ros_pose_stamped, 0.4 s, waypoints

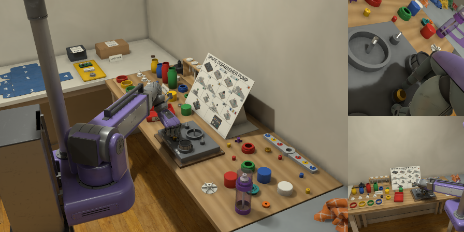R 413 321 898, 0 -1 -100, 42 -91 0, 12, tips 15 25 122, 16 69 123, 7 33 75, -8 29 70, -18 31 61. Base. Camera 6 -1090 1856, 24 83 -50, 95 -30 -5
pose: {position: {x: 0.4129, y: 0.3211, z: 0.8984}, orientation: {x: 0.976, y: 0.216, z: -0.003, w: 0.002}}
gripper: {position: 0.0117}
thumb: {thumb_x: 0.0154, thumb_y: 0.0246, thumb_z: 0.1220}
index: {index_x: 0.0155, index_y: 0.0693, index_z: 0.1231}
middle: {middle_x: 0.0071, middle_y: 0.0332, middle_z: 0.0754}
ring: {ring_x: -0.0080, ring_y: 0.0291, ring_z: 0.0696}
little: {little_x: -0.0175, little_y: 0.0309, little_z: 0.0607}
base: {forward: 0.0000, left: 0.0000, turn_left: 0.000}

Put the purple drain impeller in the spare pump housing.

pose: {position: {x: 0.4130, y: 0.3211, z: 0.9197}, orientation: {x: 0.976, y: 0.216, z: -0.003, w: 0.002}}
gripper: {position: 0.0092}
thumb: {thumb_x: 0.0153, thumb_y: 0.0277, thumb_z: 0.1217}
index: {index_x: 0.0155, index_y: 0.0679, index_z: 0.1231}
middle: {middle_x: 0.0064, middle_y: 0.0354, middle_z: 0.0838}
ring: {ring_x: -0.0090, ring_y: 0.0316, ring_z: 0.0770}
little: {little_x: -0.0175, little_y: 0.0325, little_z: 0.0680}
base: {forward: -0.0001, left: 0.0002, turn_left: 0.000}
